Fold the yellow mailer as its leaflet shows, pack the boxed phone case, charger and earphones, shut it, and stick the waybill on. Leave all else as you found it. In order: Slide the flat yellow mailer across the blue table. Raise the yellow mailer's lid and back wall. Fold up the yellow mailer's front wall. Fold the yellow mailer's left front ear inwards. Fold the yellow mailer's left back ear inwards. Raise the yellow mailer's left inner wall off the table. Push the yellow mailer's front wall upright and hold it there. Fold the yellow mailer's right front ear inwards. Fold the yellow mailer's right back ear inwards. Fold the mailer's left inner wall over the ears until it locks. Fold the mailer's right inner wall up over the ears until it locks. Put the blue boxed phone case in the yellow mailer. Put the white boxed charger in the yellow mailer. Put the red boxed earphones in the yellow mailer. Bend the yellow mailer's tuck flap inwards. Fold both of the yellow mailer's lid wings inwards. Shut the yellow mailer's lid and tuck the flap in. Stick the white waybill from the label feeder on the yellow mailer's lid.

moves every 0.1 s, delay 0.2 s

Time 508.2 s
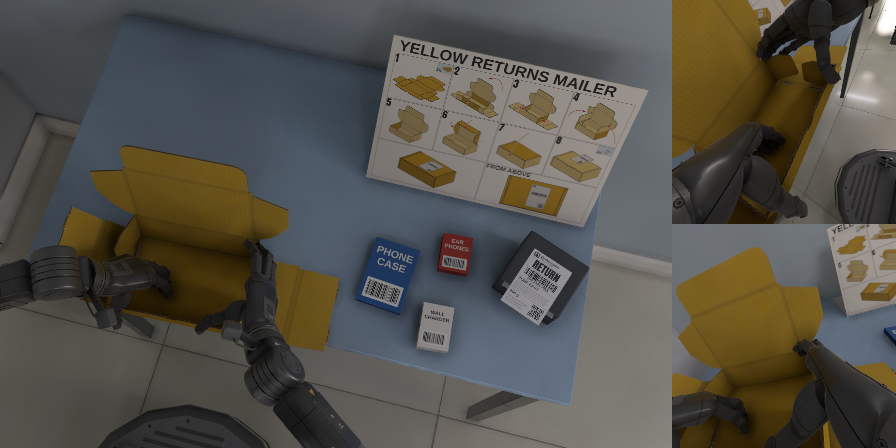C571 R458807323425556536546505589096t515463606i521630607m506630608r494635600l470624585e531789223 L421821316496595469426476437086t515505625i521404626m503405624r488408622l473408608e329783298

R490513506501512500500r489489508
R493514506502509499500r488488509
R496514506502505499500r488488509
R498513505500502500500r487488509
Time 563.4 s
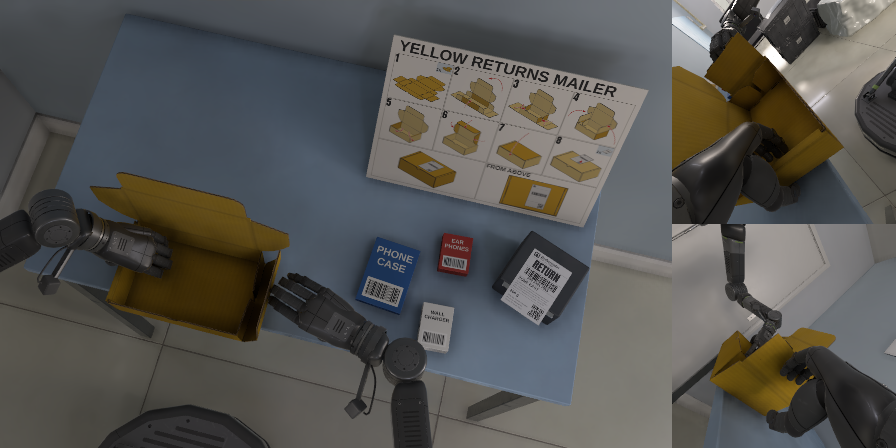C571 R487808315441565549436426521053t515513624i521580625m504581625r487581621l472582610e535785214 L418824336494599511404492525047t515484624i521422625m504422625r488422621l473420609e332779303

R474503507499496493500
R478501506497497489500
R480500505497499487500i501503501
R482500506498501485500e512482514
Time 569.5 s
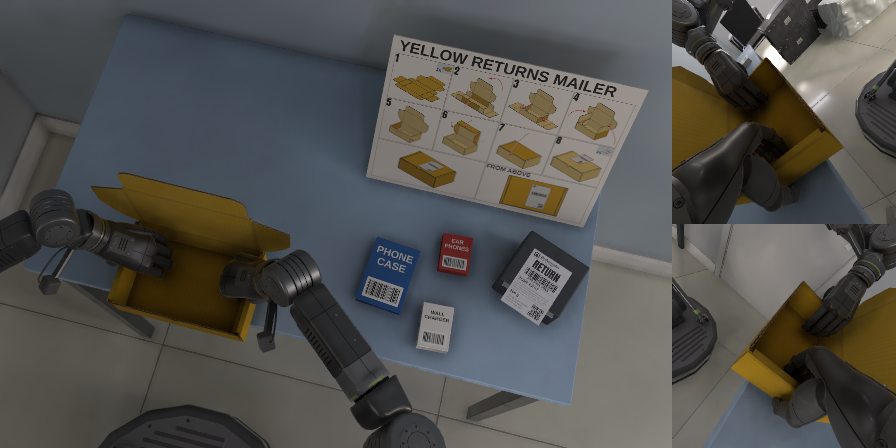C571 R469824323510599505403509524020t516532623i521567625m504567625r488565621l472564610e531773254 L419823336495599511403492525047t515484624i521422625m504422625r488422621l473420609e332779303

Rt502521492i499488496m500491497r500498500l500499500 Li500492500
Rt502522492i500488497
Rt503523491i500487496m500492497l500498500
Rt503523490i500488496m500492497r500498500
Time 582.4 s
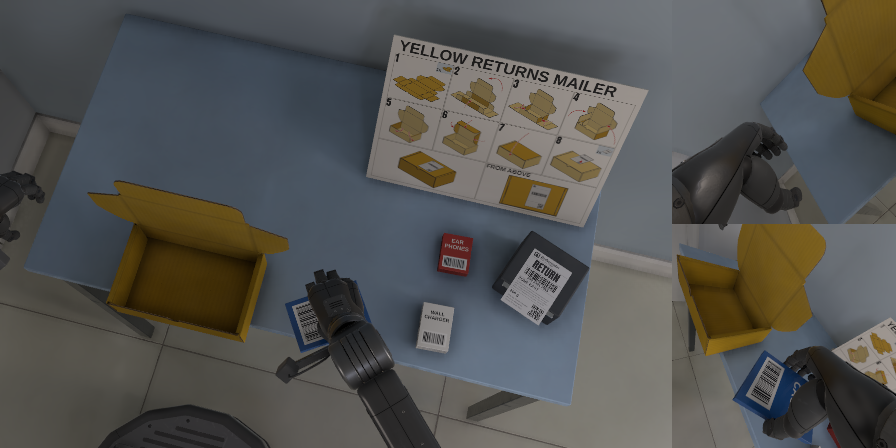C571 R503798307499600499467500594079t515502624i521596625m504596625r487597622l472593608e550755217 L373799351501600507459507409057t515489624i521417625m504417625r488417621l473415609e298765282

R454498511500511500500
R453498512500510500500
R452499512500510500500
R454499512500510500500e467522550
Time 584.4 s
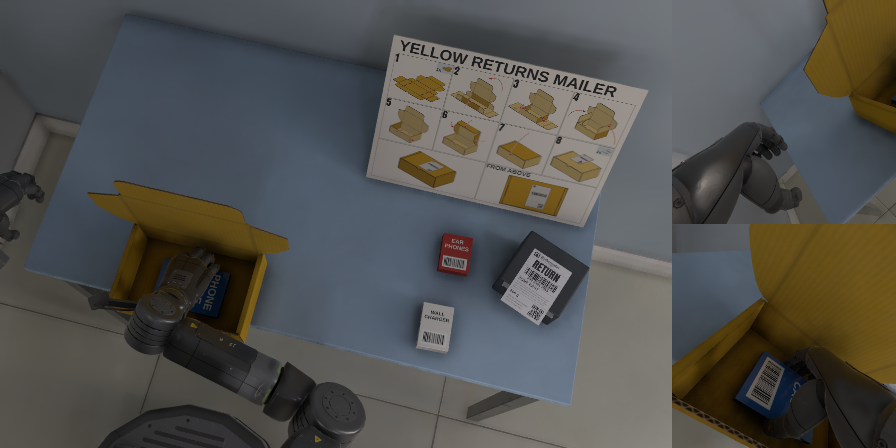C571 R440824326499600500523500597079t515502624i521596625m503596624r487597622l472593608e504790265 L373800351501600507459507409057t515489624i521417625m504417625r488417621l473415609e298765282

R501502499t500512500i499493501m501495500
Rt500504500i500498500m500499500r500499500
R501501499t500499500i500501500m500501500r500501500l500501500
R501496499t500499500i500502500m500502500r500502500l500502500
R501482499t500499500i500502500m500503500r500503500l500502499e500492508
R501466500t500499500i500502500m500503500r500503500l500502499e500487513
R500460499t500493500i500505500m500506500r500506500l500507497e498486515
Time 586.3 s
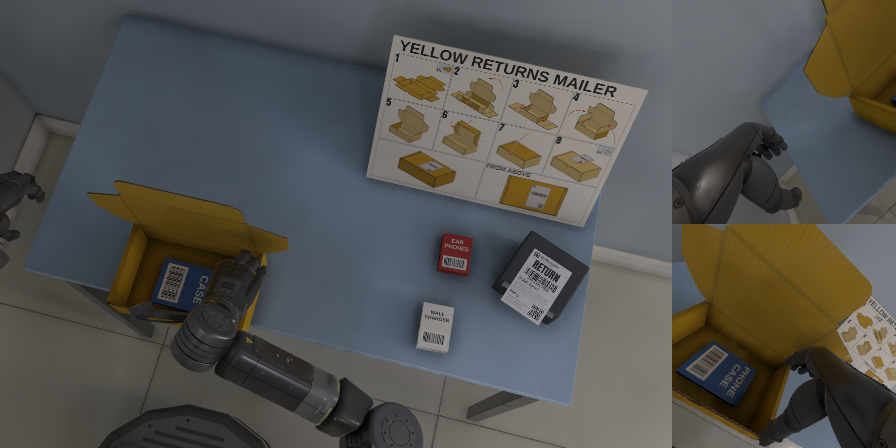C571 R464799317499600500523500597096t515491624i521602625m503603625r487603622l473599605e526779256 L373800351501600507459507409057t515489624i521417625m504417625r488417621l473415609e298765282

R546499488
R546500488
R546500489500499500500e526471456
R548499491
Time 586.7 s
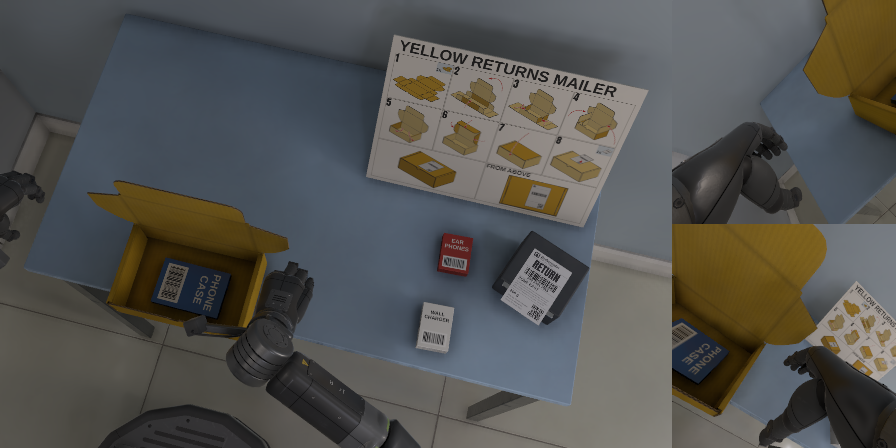C571 R486798311499600500523500597096t515491624i521602625m503603625r487603622l473599605e539773238 L373800351501600507459507409057t515489624i521417625m504417625r488417621l473415609e298765282

R550498494
R550499497
R550500499500499500500
R550500501
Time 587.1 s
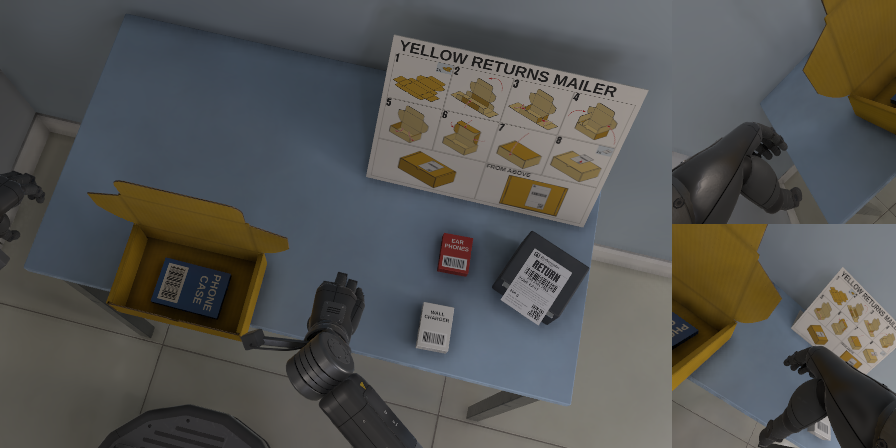C571 R506798307499600500522500598096t515491624i521602625m503603625r487603622l473599605e548760220 L373799351501600507459507409057t515489624i521417625m504417625r488417621l473415609e298765282

R550501501
R550503502500499500500
R550505502
R548509503
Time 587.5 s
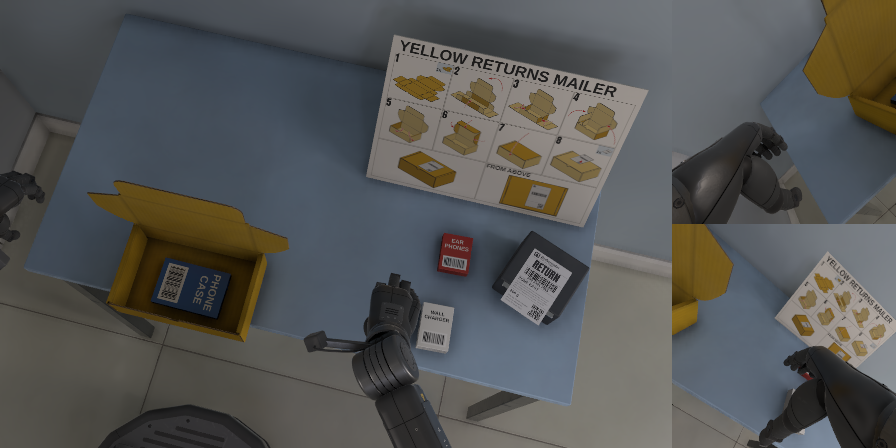C571 R527799307499600500521500598096t515491624i521602625m503603625r487603622l473599605e551749209 L373799351501600507459507409057t515489624i521417625m504417625r488417621l473415609e298765282

R542513503
R526510502
hold
hold
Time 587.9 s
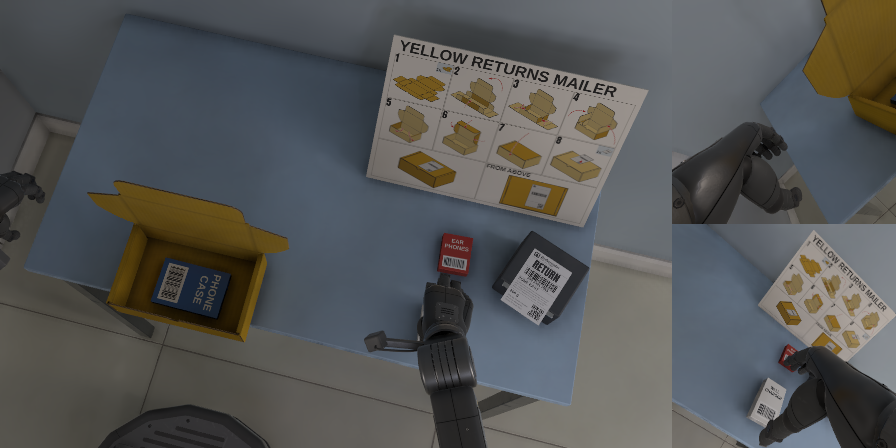C571 R548802308499600500520501598096t515491624i521602625m503603625r487603622l473599605e551746206 L373799351501600507459507409057t515489624i521417625m504417625r488417621l473415609e298765282

hold
hold
hold
R499500501
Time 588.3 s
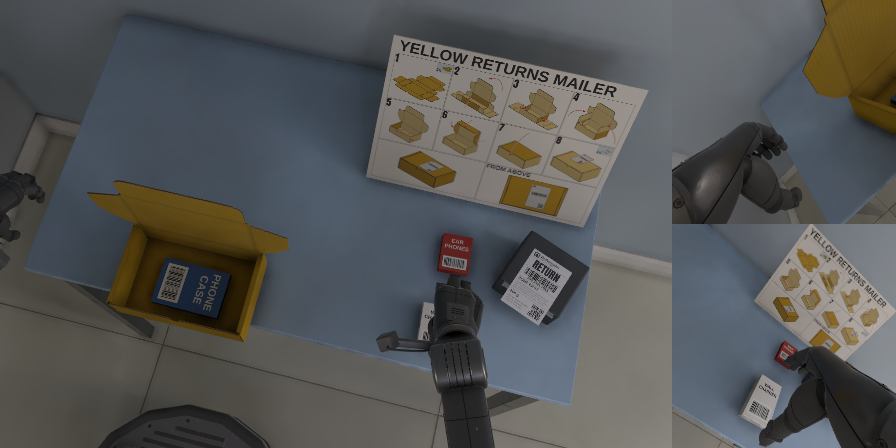C571 R550803308499600500520500598096t515491624i521602625m503603625r487603622l473599605e551747206 L373799351501600507459507409057t515489624i521417625m504417625r488417621l473415609e298765282

hold
hold
hold
R499520500t500498499i500503499m501502500r500503500l499505498
R499541500
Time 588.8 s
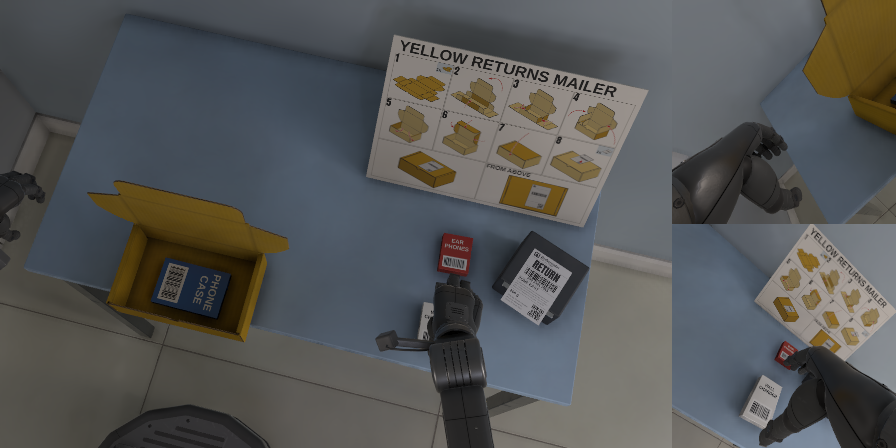C571 R550804308499600500520500598096t515491624i521602625m503603625r487603622l473599605e551747207 L373799351501600507459507409057t515489624i521417625m504417625r488417621l473415609e298765282

R499546500500499500500
R500537500m500501500
R500525499
R499514499
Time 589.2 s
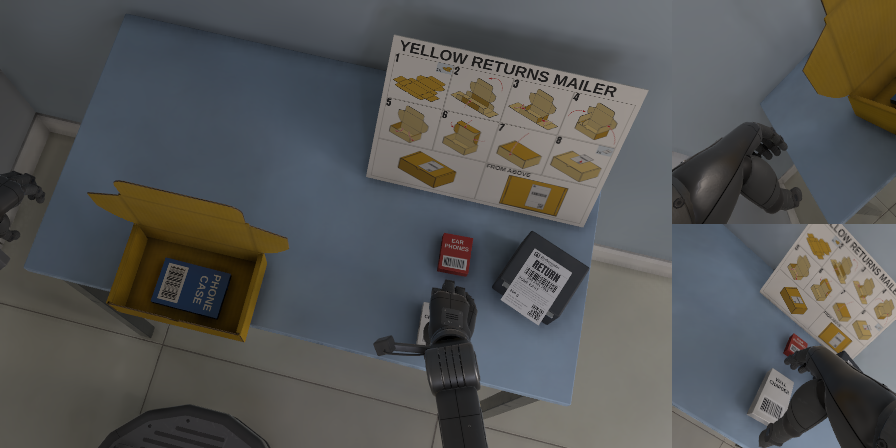C571 R550817308499600500519501598096t515489623i521605624m504605625r487606622l472603603e550752208 L373799351501600507459507409057t515489624i521417625m504417625r488417621l473415609e298765282

R500506500
hold
hold
hold
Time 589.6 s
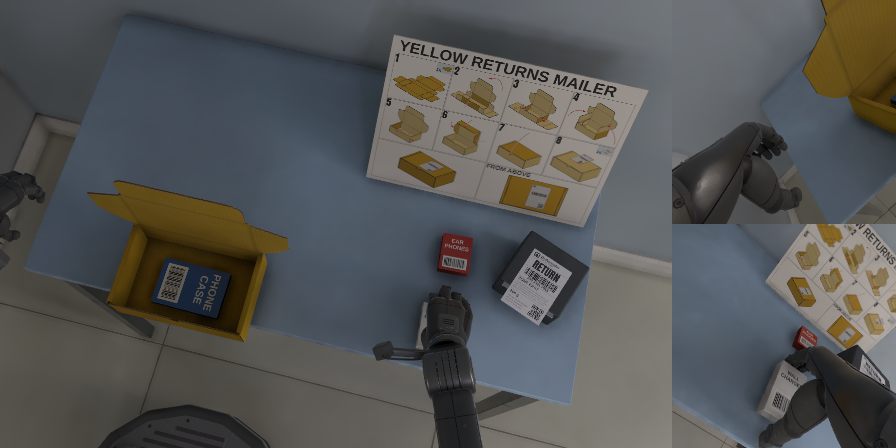C571 R550825308499600500519500598096t515489623i521605624m504605625r487606622l472604602e550755209 L373799351501600507459507409057t515489624i521417625m504417625r488417621l473415609e298765282

Rt500505501i500496501m500498500r500499500
Rt500510501i500491501m500495500r500495500l501497502
hold
Rt500507500i500494500m500494500r500495500
Rt500506500i500495500m500494500r500495500l500497502
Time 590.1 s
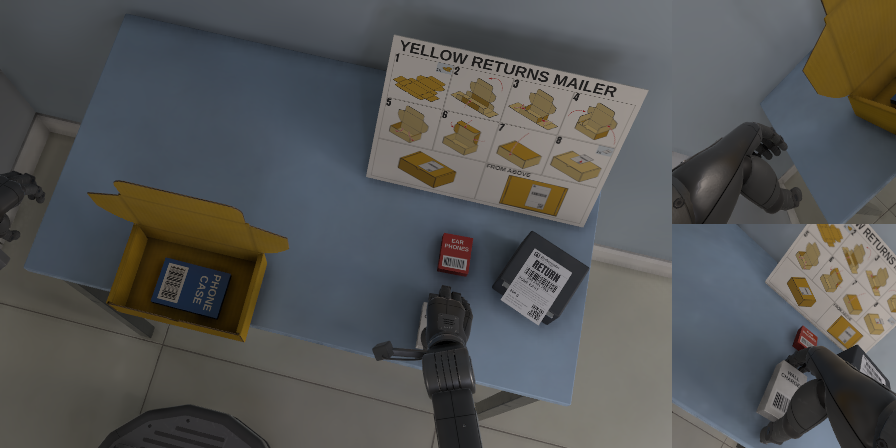C571 R550825308499600500519500598090t515496624i521599625m504603625r487603622l472603603e550755209 L373799351501600507459507409057t515489624i521417625m504417625r488417621l473415609e298765282

Rt500507500i500495500m500494500r500495500l500496502
Rt500507500i500494500m500494500r500495500
Rt500502500i501500500m500494500r500495500
Rm500494500r500495500l500497501
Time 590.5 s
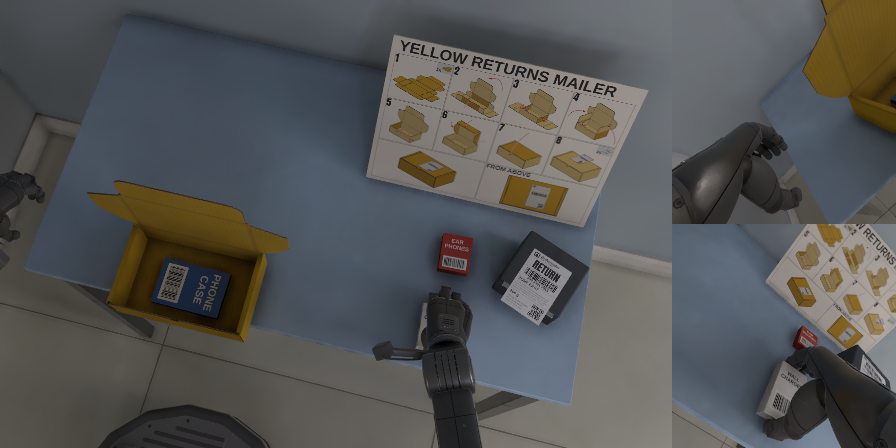C571 R550825308499600500519500598079t515502624i521594625m504597625r487597622l472598605e550755209 L373799351501600507459507409057t515489624i521417625m504417625r488417621l473415609e298765282

Rm500499501r500495500
Rt500510501i500495501m500499501r501500500l500493503
Rt500516501i499492501m500498501r500499500
Rt500520500i499490501m500497500
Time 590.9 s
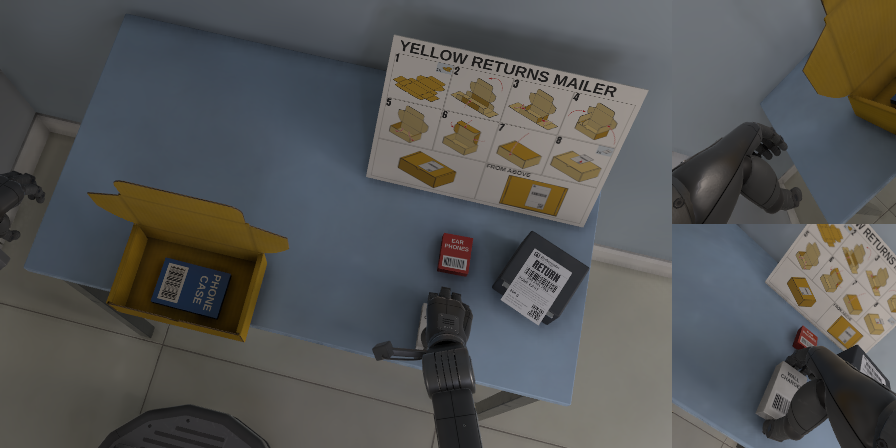C571 R550825308499600500519500598078t515501624i522594625m504594625r487593622l473595607e550755209 L373799351501600507459507409057t515489624i521417625m504417625r488417621l473415609e298765282

Rm500496500
hold
Rr501497500
Rt500517499
R500499500
R500488500
R500473500
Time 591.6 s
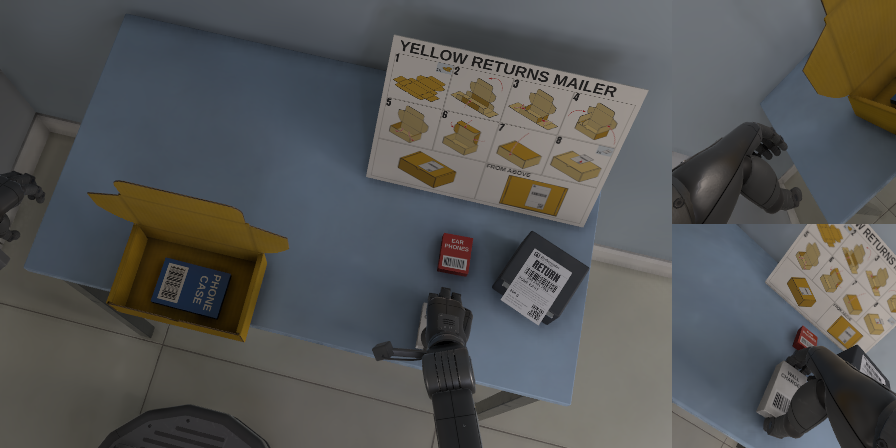C571 R550825308499600500519500598075t515504624i521593625m504594625r487594621l473590609e550755209 L373799351501600507459507409057t515489624i521417625m504417625r488417621l473415609e298765282

R500457500
R498447500
R486452499
R470464497500501500500
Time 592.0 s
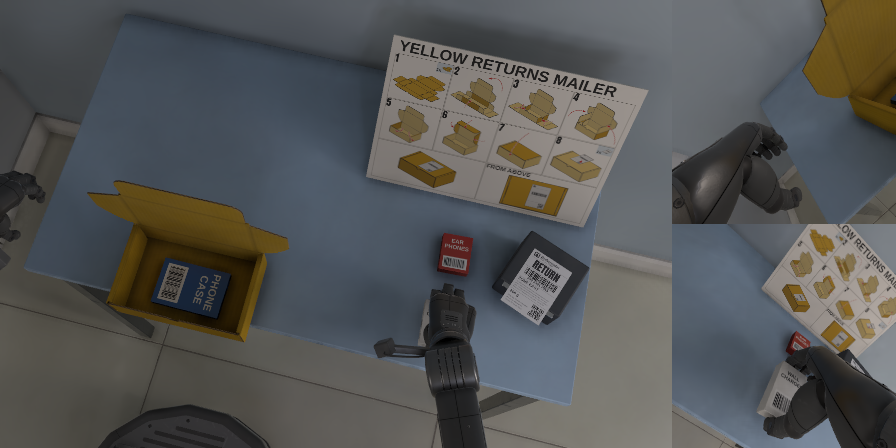C571 R550815308499600500519500598075t515504624i521593625m504594625r488594621l473590609e550751208 L373799351501600507459507409057t515489624i521417625m504417625r488417621l473415609e298765282

R457477496
R451487497
R449494498e499511512
R448496498499501500500e498516517
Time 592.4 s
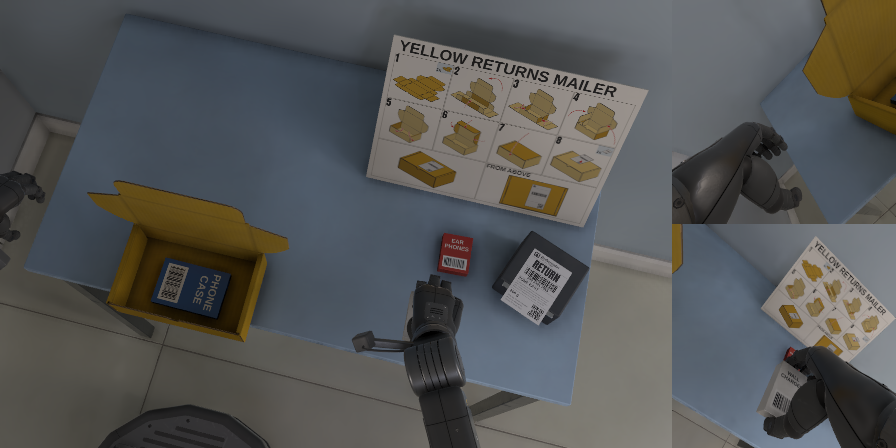C571 R539799307499600500520500598075t515504624i521593625m504594625r488594621l473590609e551746206 L373799351501600507459507409057t515489624i521417625m504417625r488417621l473415609e298765282

R448498498
R447500499
R448501501t499516500i500490501r500497501
R448501503500501500500
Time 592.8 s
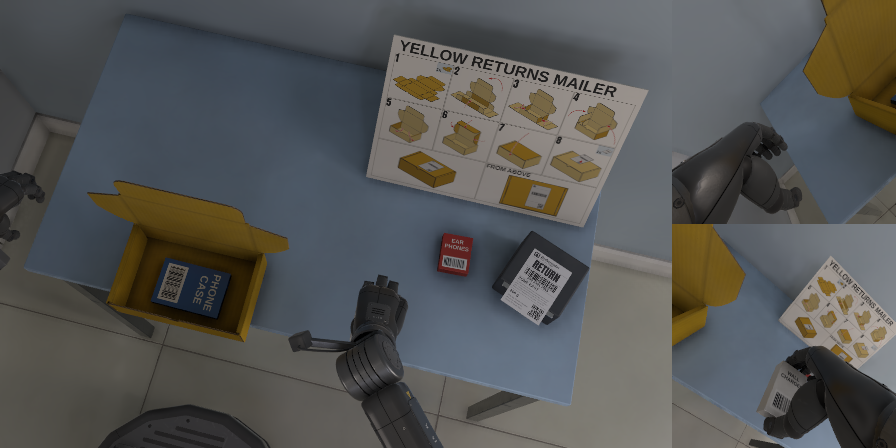C571 R517798306499600500521500598075t515504624i521593625m504594625r488594621l473590609e550753213 L373799351501600507459507409057t515489624i521417625m504417625r488417621l473415609e298765282

R448500507
R447499510r500498500
R447498512
R447498513e468521551
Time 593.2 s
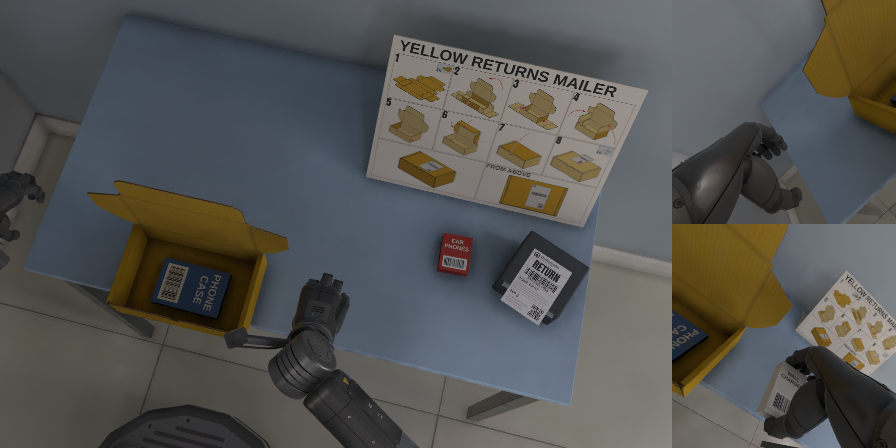C571 R495798308499600500522500597075t514504624i521593626m504594625r487594622l473590609e544767229 L373800351501600507459507409057t515489624i521417625m504417625r488417621l473415609e298765282

R447498513e464516550
R447499513e461514547
R448499513
R448500513
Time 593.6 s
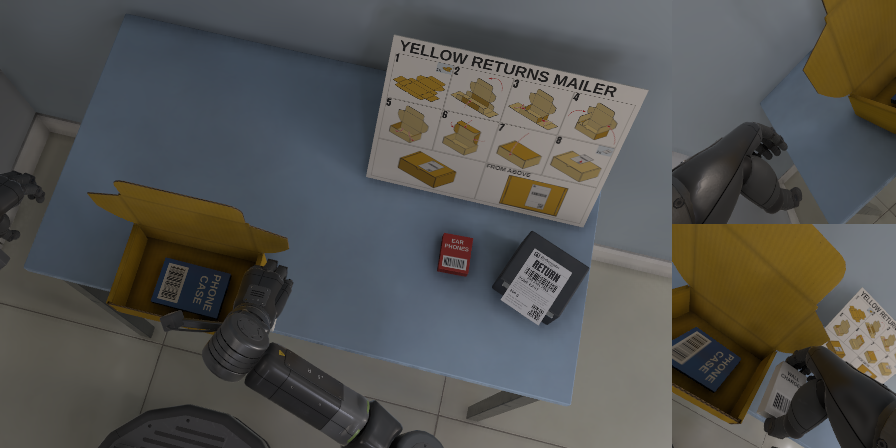C571 R472798314499600499522501597075t514504624i521593626m504594625r487594622l473590609e530777251 L373800351501600507459507409057t515489624i521417625m504417625r488417621l473415609e298765282

R448501513
R448503514
R451509515e458502525
R457515516501501501500e468494522
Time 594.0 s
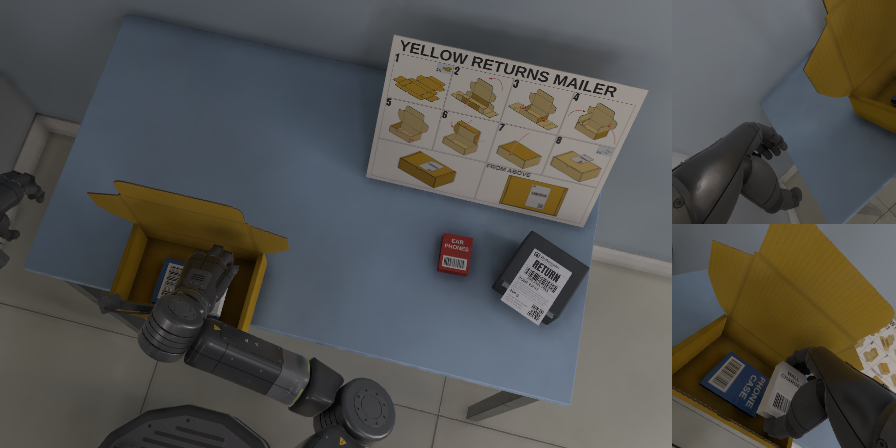C571 R450798320499600499522501597075t514504624i521593626m504594625r487594622l473590609e511781268 L373800352501600507459507409057t515489624i521417625m504417625r488417621l473415609e298765282

R473522512e483495511
R491527507e496503499
R501531503
R504532502
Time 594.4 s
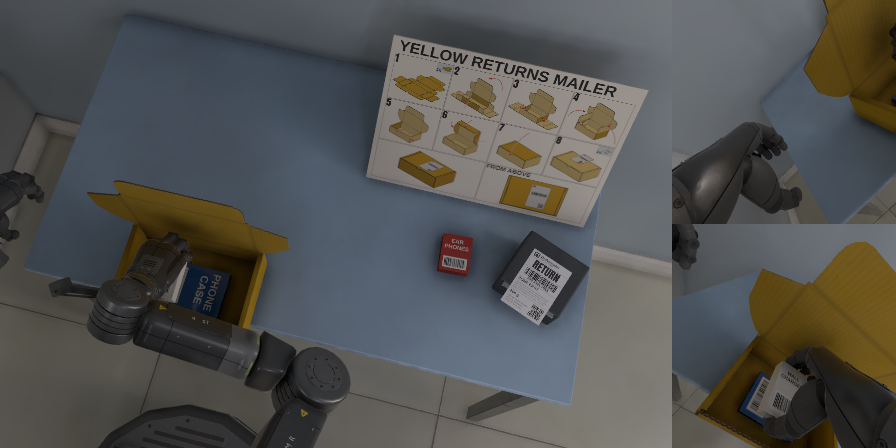C571 R432805327499600499523501597075t514504624i521593626m504594625r487594622l473590609e498781277 L373800352501600507459507409057t515489624i521417625m504417625r488417621l473415609e298765282

R502525501t501517500
R501518500
R500509499
hold
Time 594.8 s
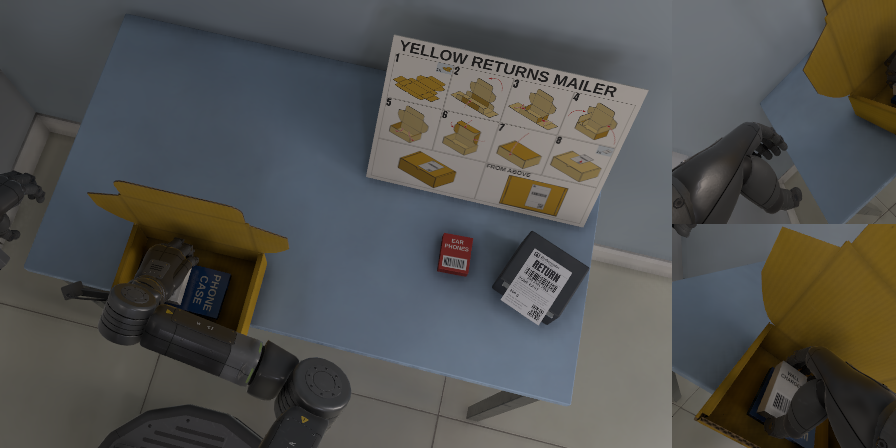C571 R432817328499600499523501597075t514504624i521593626m504594625r487594622l473590609e498785273 L373800351501600507459507409057t515489624i521417625m504417625r488417621l473415609e298765282

hold
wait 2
R502498499
hold
R502498499
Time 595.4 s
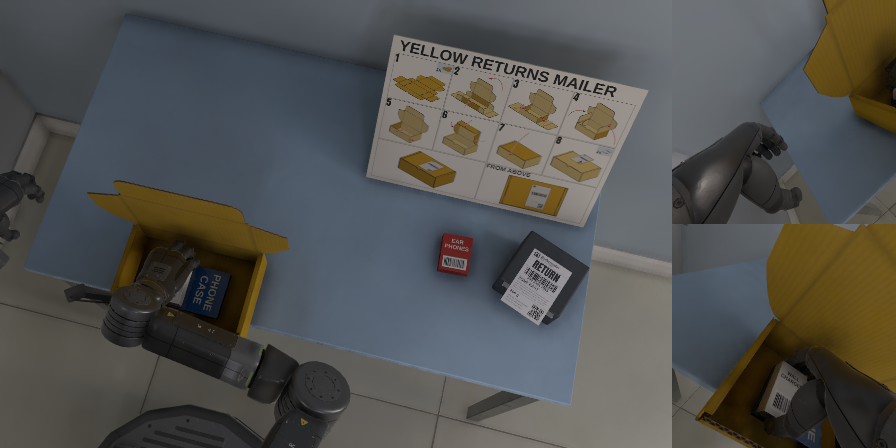C571 R432821328499600500523501597075t515504624i521593626m504594625r487594622l473590609e498786272 L373800351501600507459507409057t515489624i521417625m504417625r488417621l473415609e298765282

hold
hold
R501500499t501514500i500492501r499498500
Rt500506500i500497500m500498500r500499500
R501499499t500499500i500501500m500501500r500501500
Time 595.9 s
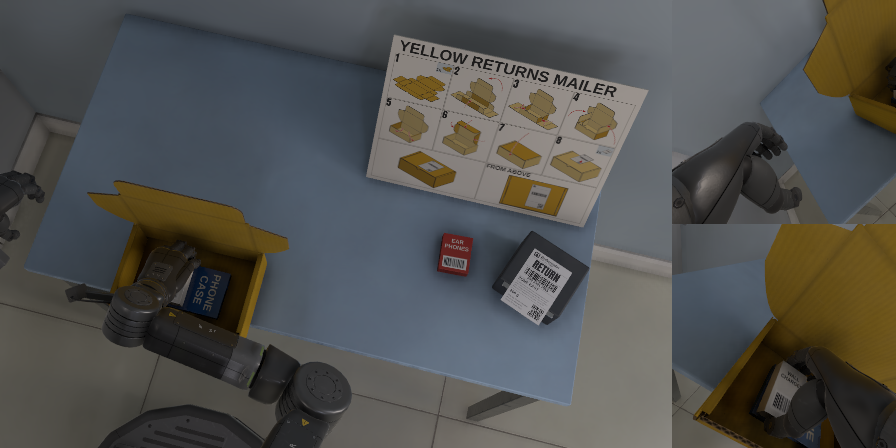C571 R432820328499600500523501597075t515504624i521593626m504594625r487594622l473590609e499786272 L373800351501600507459507409057t515489624i521417625m504417625r488417621l473415609e298765282

R500494499i500501500l500501500
R500479499t500499500i500502500m500502500r500502500l500502499
R500466499t500498500i500502500m500503500r500503500l500503499e499486512
R501468499t500495500i500504500m500505500r500505500l500506498
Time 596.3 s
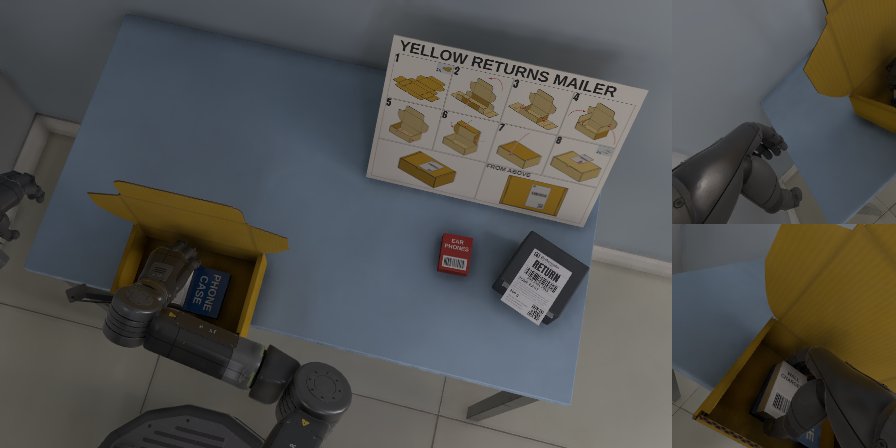C571 R432820328499600500523501597078t515502624i521595625m504595625r487595622l473590609e499786272 L373800351501600507459507409057t515489624i521417625m504417625r488417621l473415609e298765282

R500477497t500493500i500505500l500507497
R499480494i500502500m500502500r500502500l499508497
R502478491e503485509
R520481487m500499500e523481502
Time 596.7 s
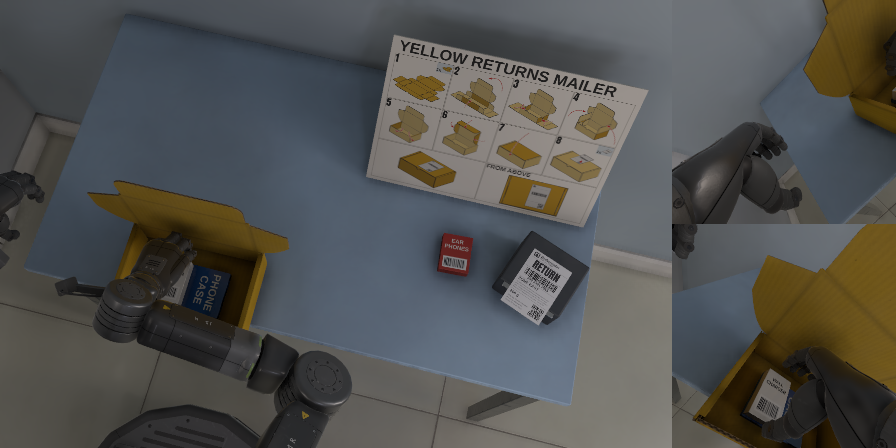C571 R432808328499600500523500597087t515497624i521599625m504600625r487600622l473594608e499781276 L373800351501600507459507409057t515489624i521417625m504417625r488417621l473415609e298765282

R541485485e539485489
R552490485
R553493485
R551496486
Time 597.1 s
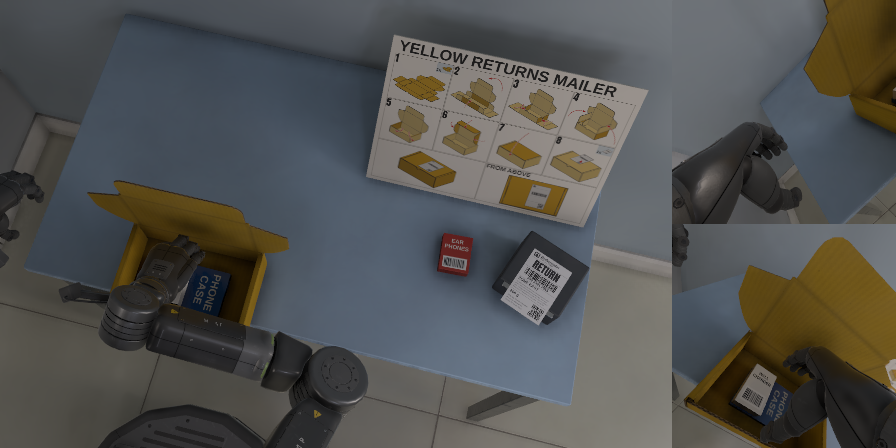C571 R440800323499600500523500597090t515494624i521599625m504599625r487600622l472598606e507776275 L373800352501600507459507409057t515489624i521417625m504417625r488417621l473415609e298765282

R551496487500499499500
R552498486e542486459
R553498486e541482455
R553499486e535485452
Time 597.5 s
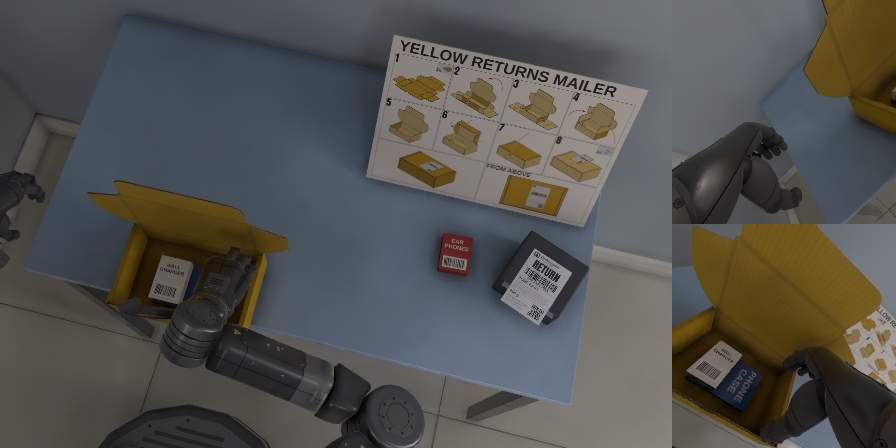C571 R462798317499600500523500597090t515494624i521599625m504599625r487600622l472598606e526773261 L373800351501600507459507409057t515489624i521417625m504417625r488417621l473415609e298765282

R552500487e530485450
R552500487
R552499489
R550499496
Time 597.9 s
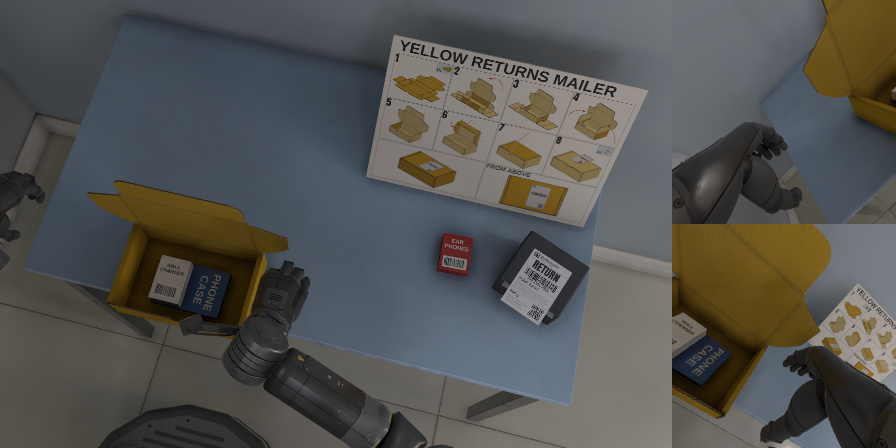C571 R484798311499600500522500598090t515494624i521599625m504599625r487600622l472598606e541766240 L373800351501600507459507409057t515489624i521417625m504417625r488417621l473415609e298765282

R549498504
R547499512500499500500
R545499518
R544499522
